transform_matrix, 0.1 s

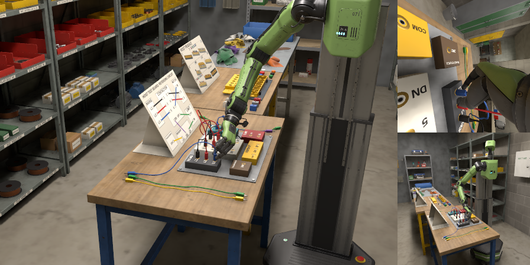R 319 -421 861, 39 -51 -77, 80 60 1, 13, tips 15 27 125, 15 67 125, 7 44 71, -10 40 65. Base. Camera 1876 183 1676, -84 -37 -40, -41 91 1
matrix: -0.462 0.798 0.388 0.319 0.617 0.603 -0.505 -0.421 -0.637 0.006 -0.771 0.861; gripper: 0.013; thumb: 0.015 0.027 0.125; index: 0.015 0.067 0.125; middle: 0.007 0.044 0.071; ring: -0.010 0.040 0.065
base: 0.000 0.000 0.000

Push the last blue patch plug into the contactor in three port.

matrix: -0.468 0.798 0.380 0.315 0.628 0.603 -0.492 -0.418 -0.622 0.008 -0.783 0.869; thumb: 0.014 0.028 0.124; index: 0.015 0.066 0.126; middle: 0.007 0.044 0.073
